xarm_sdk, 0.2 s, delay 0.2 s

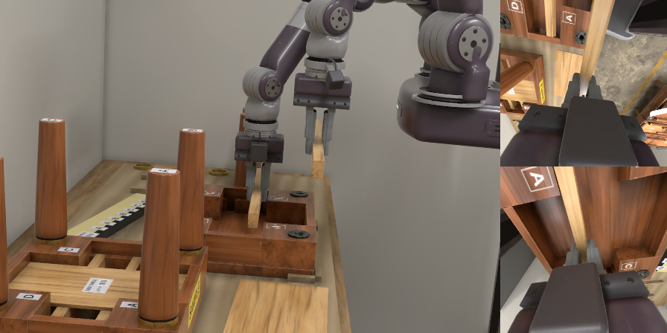R 412 127 960, -1 -4 -100, 99 15 -1, 17. L 278 318 1108, 1 -3 -100, -99 -14 -1, 17. Base. Camera 127 1731 1391, 18 -96 -22, -98 -20 6
right.set_servo_cartesian([412.0, 127.2, 959.8, -179.4, 2.0, 98.4])
right.set_gripper_position(157)
left.set_servo_cartesian([278.2, 317.9, 1107.6, -179.7, -2.0, -82.1])
left.set_gripper_position(157)
base.move(0.0, 0.0, 0.0)

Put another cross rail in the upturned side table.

right.set_servo_cartesian([410.0, 128.2, 956.3, -179.8, 2.1, 97.9])
right.set_gripper_position(0)
left.set_servo_cartesian([278.2, 317.7, 1108.6, -179.6, -2.1, -82.1])
left.set_gripper_position(0)
